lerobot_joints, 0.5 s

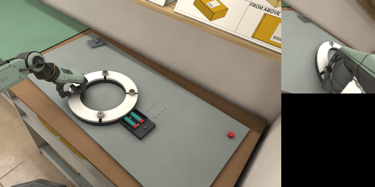R joints -18 -10 90 -23 -50 39, 483 88 807, -1 -1 -100, 98 -18 -1, 16, tips 22 32 129, 23 80 130, 8 52 89, -14 48 79. Torso joints 825. Base. Camera 168 -549 1510, 53 45 -72, 68 -73 5
{"j1.pos": -18.4, "j2.pos": -10.2, "j3.pos": 90.5, "j4.pos": -22.7, "j5.pos": -49.7, "j6.pos": 38.9, "grip.pos": 14, "thumb_x.pos": 22.0, "thumb_y.pos": 31.6, "thumb_z.pos": 128.6, "index_x.pos": 23.2, "index_y.pos": 80.2, "index_z.pos": 130.5, "middle_x.pos": 8.2, "middle_y.pos": 52.4, "middle_z.pos": 89.4, "ring_x.pos": -13.6, "ring_y.pos": 48.3, "ring_z.pos": 79.3, "t1.pos": 824.8, "forward.pos": 0.0, "left.pos": 0.0, "turn_left.pos": 0.0}

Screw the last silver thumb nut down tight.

{"j1.pos": -8.7, "j2.pos": -10.5, "j3.pos": 90.7, "j4.pos": 2.8, "j5.pos": -43.2, "j6.pos": -4.5, "grip.pos": 14, "thumb_x.pos": 22.0, "thumb_y.pos": 30.9, "thumb_z.pos": 128.6, "index_x.pos": 23.2, "index_y.pos": 80.2, "index_z.pos": 130.4, "middle_x.pos": 8.2, "middle_y.pos": 52.4, "middle_z.pos": 89.5, "ring_x.pos": -13.6, "ring_y.pos": 48.8, "ring_z.pos": 78.7, "t1.pos": 824.8, "forward.pos": 0.0, "left.pos": 0.0, "turn_left.pos": 0.0}
